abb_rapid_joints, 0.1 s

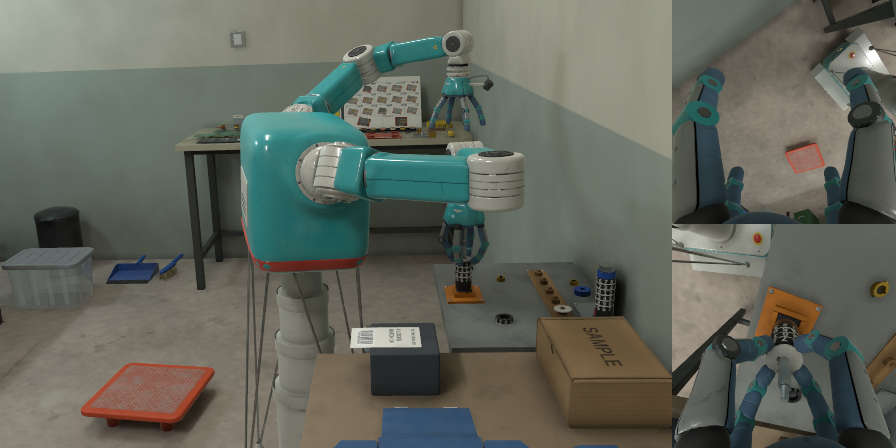R joints 76 69 -68 137 -89 87 -56, 319 -226 87, -1 -1 -100, 77 -64 0, 30, tips 0 -22 123, 22 0 123, 0 22 123, -21 0 123. L joints 113 66 -85 86 -65 99 -46, 489 275 295, 0 0 -100, 0 -100 0, 126, tips 0 73 123, 73 0 123, 0 -73 123, -73 0 123. Torso joints 372. Base. Camera -206 -1588 583, 18 95 -28, 98 -19 -4
T_ROB_R: MoveAbsJ [75.6,68.8,-67.6,137.4,-88.9,87.0,-55.9], vmax, fine, tool0;
T_ROB_R: g_MoveTo 30.5;
T_ROB_R: Set_thumb [0.0,-21.7,122.9];
T_ROB_R: Set_index [21.7,0.0,122.9];
T_ROB_R: Set_middle [0.0,22.1,123.1];
T_ROB_R: Set_ring [-21.3,0.0,122.8];
T_ROB_L: MoveAbsJ [112.7,66.0,-84.9,86.1,-64.6,98.8,-45.5], vmax, fine, tool0;
T_ROB_L: g_MoveTo 126.1;
T_ROB_L: Set_thumb [0.0,72.7,123.1];
T_ROB_L: Set_index [72.8,0.0,123.1];
T_ROB_L: Set_middle [0.0,-72.8,123.1];
T_ROB_L: Set_ring [-72.8,0.0,123.1];
Set_torso [372.0];
Set_base [0.0,0.0,0.0];

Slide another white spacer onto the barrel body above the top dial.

T_ROB_R: MoveAbsJ [75.6,68.7,-67.6,137.4,-89.1,87.0,-55.8], vmax, fine, tool0;
T_ROB_R: g_MoveTo 30.9;
T_ROB_R: Set_thumb [0.0,-23.3,122.9];
T_ROB_R: Set_index [22.2,0.0,122.9];
T_ROB_R: Set_middle [0.0,22.6,123.1];
T_ROB_R: Set_ring [-21.4,0.0,122.8];
